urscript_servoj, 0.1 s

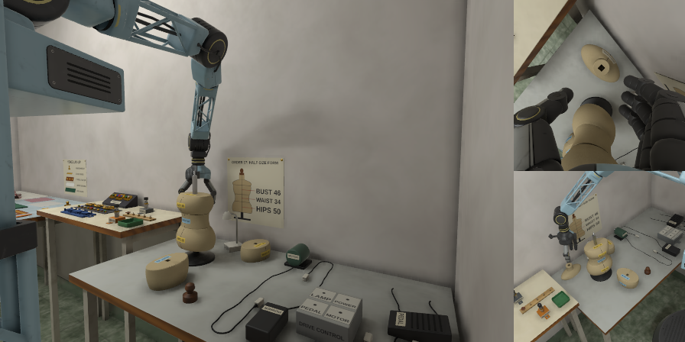R joints 17 76 37 73 -52 45 99, 865 65 193, 4 3 -100, 41 -91 -2, 86, tips 0 -59 176, 30 50 178, 0 51 178, -30 50 178. Torso joints 759. Camera -273 -475 415, 97 23 -6, 23 -97 0
servoj([0.2922, 1.3347, 0.6408, 1.2742, -0.8989, 0.7770, 1.7332])
rq_move(111)
set_thumb([0.000, -0.059, 0.176])
set_index([0.030, 0.050, 0.178])
set_middle([0.000, 0.051, 0.178])
set_ring([-0.030, 0.050, 0.178])
set_torso([0.759])

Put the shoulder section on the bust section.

servoj([0.2400, 1.4310, 0.6335, 1.1265, -0.8891, 0.8378, 1.7003])
rq_move(115)
set_thumb([0.000, -0.060, 0.176])
set_index([0.030, 0.049, 0.178])
set_middle([0.000, 0.050, 0.178])
set_ring([-0.030, 0.049, 0.178])
set_torso([0.760])
